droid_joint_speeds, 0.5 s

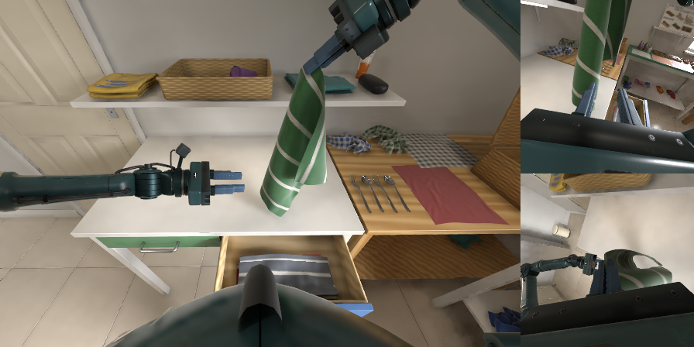R joints 102 42 -68 88 111 -77 -156, 525 -103 1307, 27 65 -71, 54 -71 -45, 2. L joints 87 55 -114 109 18 23 54, 453 57 1056, 22 -95 -21, -97 -22 0, 36. Torso joints 470. Base. Head 0 43. Camera 112 0 1404, 73 0 -68, 0 -100 0

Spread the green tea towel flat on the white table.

[0.00, 0.00, 0.00, 0.00, 0.00, 0.00, 0.00, 1.00, 0.00, 0.00, 0.00, 0.00, 0.00, 0.00, 0.00, 0.67, 0.000, 0.000, 0.000, 0.000, 0.00, 0.00]
